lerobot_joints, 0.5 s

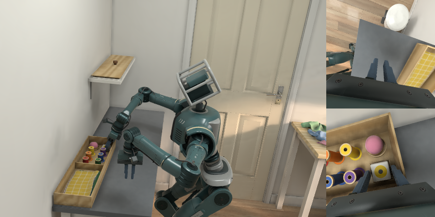R joints 99 28 -105 100 -109 73 82, 532 -90 811, 42 -3 -91, -7 -100 0, 59. L joints 103 78 -85 115 -80 105 -51, 369 366 914, 0 1 -100, 100 1 0, 17. Torso joints 247. Base. Camera 314 1636 1752, -5 -93 -36, -100 2 9
{"right_j1.pos": 98.8, "right_j2.pos": 27.7, "right_j3.pos": -104.8, "right_j4.pos": 100.5, "right_j5.pos": -109.4, "right_j6.pos": 73.0, "right_j7.pos": 81.9, "right_grip.pos": 54, "left_j1.pos": 102.7, "left_j2.pos": 78.4, "left_j3.pos": -84.7, "left_j4.pos": 115.4, "left_j5.pos": -80.3, "left_j6.pos": 104.9, "left_j7.pos": -51.3, "left_grip.pos": 15, "t1.pos": 246.5, "forward.pos": 0.0, "left.pos": 0.0, "turn_left.pos": 0.0}

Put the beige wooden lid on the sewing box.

{"right_j1.pos": 102.4, "right_j2.pos": 28.4, "right_j3.pos": -101.9, "right_j4.pos": 100.8, "right_j5.pos": -105.0, "right_j6.pos": 76.5, "right_j7.pos": 79.5, "right_grip.pos": 54, "left_j1.pos": 102.7, "left_j2.pos": 78.4, "left_j3.pos": -84.7, "left_j4.pos": 115.4, "left_j5.pos": -80.3, "left_j6.pos": 104.9, "left_j7.pos": -51.3, "left_grip.pos": 15, "t1.pos": 246.5, "forward.pos": 0.0, "left.pos": 0.0, "turn_left.pos": 0.0}
